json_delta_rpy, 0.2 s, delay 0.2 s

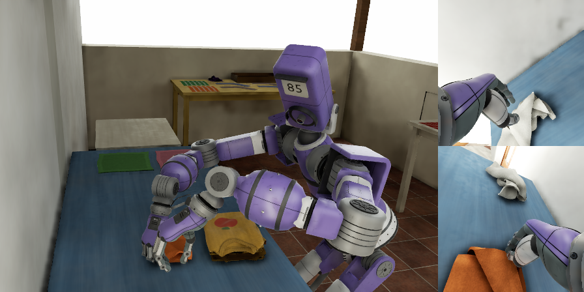R 575 5 822, -10 -14 -98, 57 80 -17, 0, tips 15 47 121, 21 55 124, 4 55 124, -13 53 122. L 579 290 1012, 0 0 -100, -100 1 0, 24, tips 15 -27 124, 21 -66 125, 4 -66 125, -13 -67 122. Base. Camera 715 1058 1560, -27 -91 -32, -96 27 5

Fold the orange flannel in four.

{"right": {"position": {"x": 0.1, "y": -0.3, "z": -1.5}}}
